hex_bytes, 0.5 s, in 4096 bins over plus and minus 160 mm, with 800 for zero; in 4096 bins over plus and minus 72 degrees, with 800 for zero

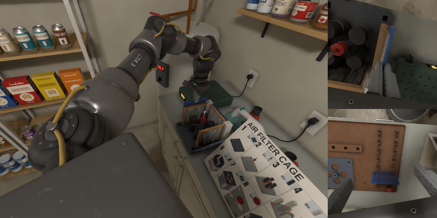R 466 344 -226, 0 100 0, -59 0 81, 110. L 172 521 626, 0 100 0, -32 0 95, 3. Base. Head 54 43. Camera 1584, 0 69 73, 100 0 0

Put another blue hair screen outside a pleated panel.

8008008008008008000008097FE89E800800800FFF800800800800800
